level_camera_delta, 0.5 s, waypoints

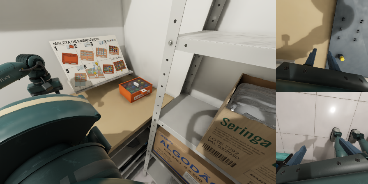R 114 841 -396, 0 100 0, -89 0 46, 110. L -412 342 386, 0 100 0, -81 0 -59, 36. Base. Head 46 35. Camera 1319, 0 58 82, 100 0 0

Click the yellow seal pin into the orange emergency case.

R500501500 L366514474500502500500 B500499500 E499500
